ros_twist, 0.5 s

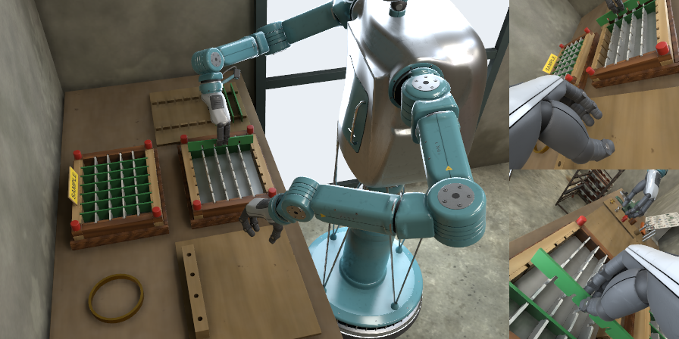R 491 -47 112, 4 2 -100, -16 99 2, 1, tips 15 38 125, 21 55 125, 4 54 126. L 413 334 138, 0 0 -100, -74 68 0, 33, tips 15 -23 124, 21 -71 125, 4 -71 126. Base. Camera 507 1091 1065, -7 -72 -69, -100 10 0

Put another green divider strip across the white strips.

right_twist: {linear: {x: -0.003, y: 0.011, z: -0.017}, angular: {x: 0.00, y: 0.00, z: 0.00}}
right_gripper: {position: 0.000}
right_thumb: {thumb_x: 0.000, thumb_y: 0.000, thumb_z: 0.000}
right_index: {index_x: 0.000, index_y: 0.000, index_z: 0.000}
right_middle: {middle_x: 0.000, middle_y: 0.000, middle_z: 0.000}
left_twist: {linear: {x: 0.000, y: 0.000, z: 0.000}, angular: {x: 0.00, y: 0.00, z: 0.00}}
left_gripper: {position: 0.034}
left_thumb: {thumb_x: 0.000, thumb_y: 0.000, thumb_z: 0.000}
left_index: {index_x: 0.000, index_y: 0.000, index_z: 0.000}
left_middle: {middle_x: 0.000, middle_y: 0.000, middle_z: 0.000}
cmd_vel: {linear: {x: 0.000, y: 0.000}, angular: {z: 0.000}}
